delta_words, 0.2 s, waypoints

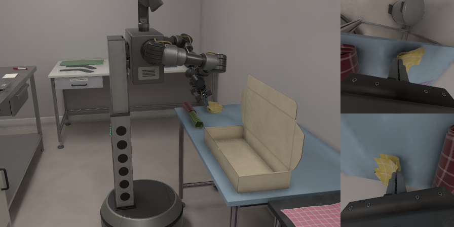R 243 722 2188, 33 88 35, -90 40 -14, 2. L 229 723 2272, 41 91 -4, 91 -40 15, 2. Base. Camera 776, 0 34 94, 100 1 0

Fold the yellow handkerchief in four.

R left 15 down 12 near 2 tipleft 1 open 1 L left 14 down 12 near 2 tipaway 0 open 1 B500500500
